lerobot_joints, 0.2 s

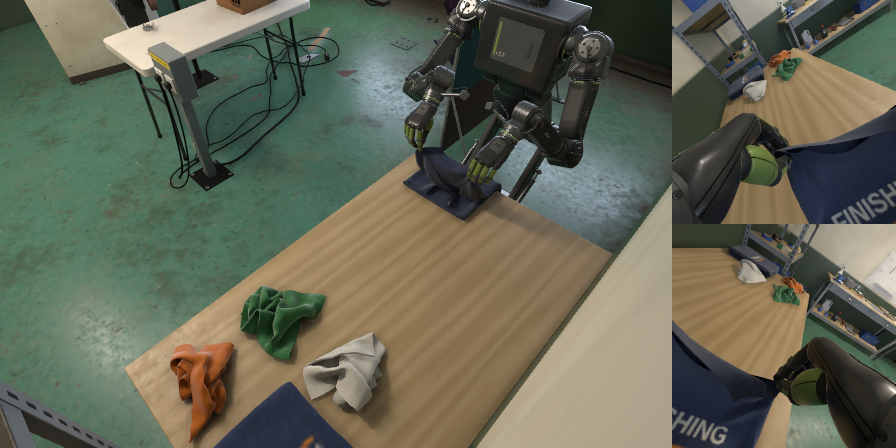R joints 40 12 -40 110 10 -93 48, 525 -36 962, 15 15 -98, 99 -1 15, 0, tips 13 47 123, 21 55 127, 3 46 123, -12 47 121, -28 49 109. L joints 28 17 -13 117 18 -92 24, 524 176 963, 15 -14 -98, -99 1 -15, 0, tips 17 -48 120, 21 -59 125, 4 -55 125, -13 -52 122, -28 -54 109. Torso joints 437. Base. Camera 1455 598 1849, -42 -50 -76, -73 69 -5
{"right_j1.pos": 39.9, "right_j2.pos": 12.2, "right_j3.pos": -39.9, "right_j4.pos": 110.2, "right_j5.pos": 10.4, "right_j6.pos": -93.1, "right_j7.pos": 48.0, "right_grip.pos": 0, "right_thumb_x.pos": 13.4, "right_thumb_y.pos": 46.7, "right_thumb_z.pos": 123.1, "right_index_x.pos": 21.5, "right_index_y.pos": 54.8, "right_index_z.pos": 126.9, "right_middle_x.pos": 2.8, "right_middle_y.pos": 46.1, "right_middle_z.pos": 123.4, "right_ring_x.pos": -12.2, "right_ring_y.pos": 47.1, "right_ring_z.pos": 121.5, "right_little_x.pos": -27.6, "right_little_y.pos": 49.0, "right_little_z.pos": 109.3, "left_j1.pos": 27.5, "left_j2.pos": 17.3, "left_j3.pos": -12.8, "left_j4.pos": 116.7, "left_j5.pos": 18.2, "left_j6.pos": -92.0, "left_j7.pos": 23.8, "left_grip.pos": 0, "left_thumb_x.pos": 16.8, "left_thumb_y.pos": -47.7, "left_thumb_z.pos": 120.4, "left_index_x.pos": 20.9, "left_index_y.pos": -58.6, "left_index_z.pos": 125.0, "left_middle_x.pos": 3.8, "left_middle_y.pos": -55.0, "left_middle_z.pos": 125.3, "left_ring_x.pos": -12.7, "left_ring_y.pos": -51.7, "left_ring_z.pos": 121.8, "left_little_x.pos": -28.0, "left_little_y.pos": -53.9, "left_little_z.pos": 109.2, "t1.pos": 437.2, "forward.pos": 0.0, "left.pos": 0.0, "turn_left.pos": 0.0}

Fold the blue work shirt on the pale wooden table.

{"right_j1.pos": 42.4, "right_j2.pos": 12.4, "right_j3.pos": -41.1, "right_j4.pos": 101.3, "right_j5.pos": 17.2, "right_j6.pos": -91.9, "right_j7.pos": 48.4, "right_grip.pos": 0, "right_thumb_x.pos": 19.1, "right_thumb_y.pos": 75.9, "right_thumb_z.pos": 106.3, "right_index_x.pos": 19.1, "right_index_y.pos": 30.1, "right_index_z.pos": 115.7, "right_middle_x.pos": 4.9, "right_middle_y.pos": 40.4, "right_middle_z.pos": 119.8, "right_ring_x.pos": -12.2, "right_ring_y.pos": 47.1, "right_ring_z.pos": 121.5, "right_little_x.pos": -27.5, "right_little_y.pos": 49.0, "right_little_z.pos": 109.4, "left_j1.pos": 29.9, "left_j2.pos": 16.2, "left_j3.pos": -13.7, "left_j4.pos": 107.9, "left_j5.pos": 19.9, "left_j6.pos": -93.0, "left_j7.pos": 22.8, "left_grip.pos": 0, "left_thumb_x.pos": 19.1, "left_thumb_y.pos": -68.7, "left_thumb_z.pos": 108.7, "left_index_x.pos": 19.8, "left_index_y.pos": -41.2, "left_index_z.pos": 117.7, "left_middle_x.pos": 4.7, "left_middle_y.pos": -45.4, "left_middle_z.pos": 120.4, "left_ring_x.pos": -12.7, "left_ring_y.pos": -51.6, "left_ring_z.pos": 121.8, "left_little_x.pos": -28.0, "left_little_y.pos": -53.9, "left_little_z.pos": 109.2, "t1.pos": 438.1, "forward.pos": 0.0, "left.pos": 0.0, "turn_left.pos": 0.0}
